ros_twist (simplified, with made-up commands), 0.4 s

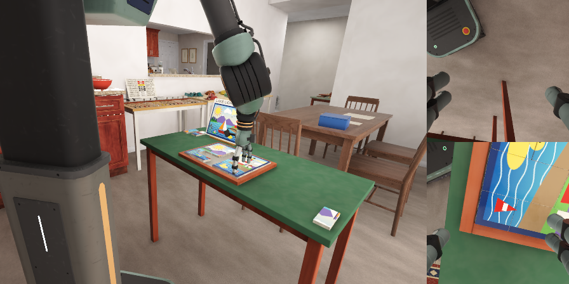R 324 -391 64, 0 0 -100, 94 -33 0, 105, tips 0 -62 146, 12 61 147, -12 60 147. L 291 276 185, 0 0 -100, 47 88 0, 103, tips 0 61 145, 12 -59 147, -12 -59 147. Base. Camera -488 -393 422, 94 13 -32, 16 -99 5

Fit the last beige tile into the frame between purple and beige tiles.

right_twist: {linear: {x: -0.171, y: -0.239, z: -0.001}, angular: {x: 0.00, y: 0.00, z: 0.33}}
right_gripper: {position: 0.106}
right_thumb: {thumb_x: 0.000, thumb_y: 0.000, thumb_z: 0.000}
right_index: {index_x: 0.000, index_y: 0.000, index_z: 0.000}
right_middle: {middle_x: 0.000, middle_y: 0.000, middle_z: 0.000}
left_twist: {linear: {x: -0.001, y: -0.001, z: 0.000}, angular: {x: 0.00, y: 0.00, z: 0.00}}
left_gripper: {position: 0.104}
left_thumb: {thumb_x: 0.000, thumb_y: 0.000, thumb_z: 0.000}
left_index: {index_x: 0.000, index_y: 0.000, index_z: 0.000}
left_middle: {middle_x: 0.000, middle_y: 0.000, middle_z: 0.000}
cmd_vel: {linear: {x: 0.000, y: 0.000}, angular: {z: 0.000}}
